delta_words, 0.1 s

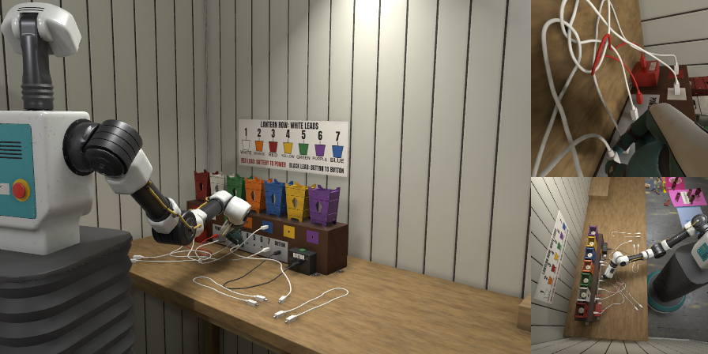R -93 484 1660, 42 75 50, -77 0 64, 0, tips 16 37 124, 16 59 126, 6 45 62, -10 43 56, -22 42 51. Base. Camera 530, 0 14 99, 100 0 0

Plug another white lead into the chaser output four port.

R right 3 away 3 tipaway 0t502512496i502488496m500500501r500500500l500500500 B500500500
